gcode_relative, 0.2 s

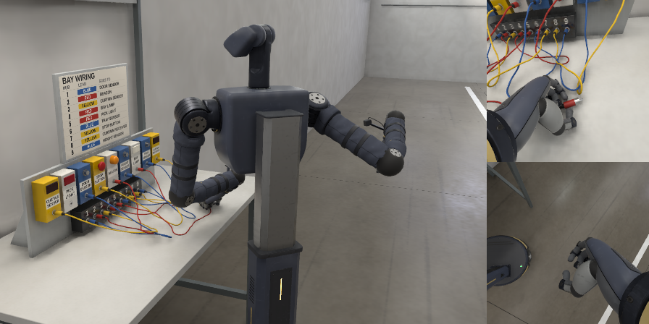R 61 -544 208, -36 41 -84, 70 -47 -53, 11, tips 17 29 106, 18 65 108, 7 43 74, -10 41 66, -22 39 59. L 453 43 -2, 46 -10 -88, -22 -98 0, 10, tips 17 -29 107, 17 -65 108, 7 -43 74, -10 -40 66, -21 -39 59. Base. Camera -1438 679 803, 88 -37 -29, -38 -92 2

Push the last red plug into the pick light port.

T1 G91 G1 X0.0 Y0.0 Z0.0 A0.0 B0.0 C0.0 S10.9
T2 G91 G1 X0.6 Y-0.4 Z-3.0 A0.0 B0.0 C0.0 S10.5
